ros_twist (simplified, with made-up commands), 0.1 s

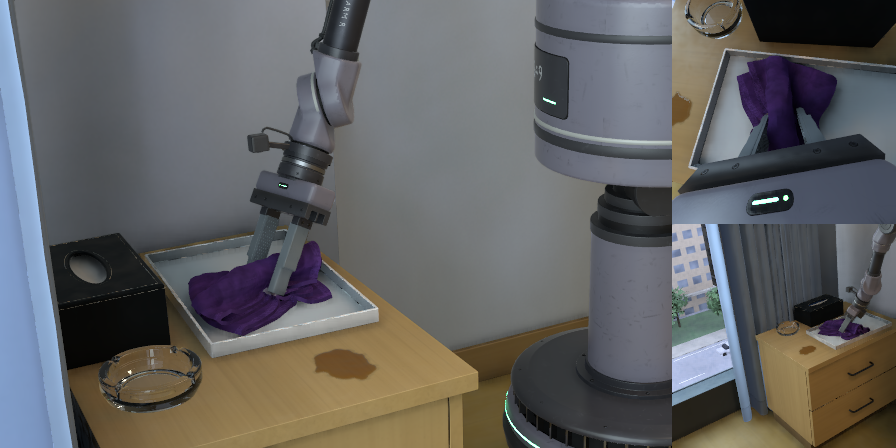R 611 158 562, 41 29 -86, 59 -81 1, 44. Camera 701 1573 1136, -13 -93 -33, -99 15 -5

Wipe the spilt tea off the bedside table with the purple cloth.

twist: {linear: {x: 0.003, y: -0.010, z: 0.000}, angular: {x: 0.00, y: -0.02, z: 0.07}}
gripper: {position: 0.034}
